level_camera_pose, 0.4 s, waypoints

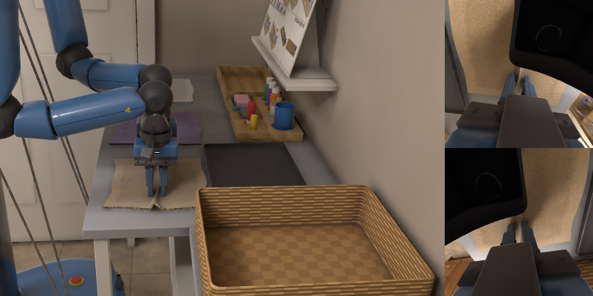R -126 608 1071, 0 100 0, 100 0 10, 19. L -138 608 1194, 1 100 0, -100 1 -10, 19. Base. Camera 624, 2 42 91, 100 -4 0
R468652518500600500600500510019 L465652548501600500400501490019 B500500500

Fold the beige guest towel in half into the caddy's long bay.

R469653518501600500600499510014 L466653549501600500400501490013
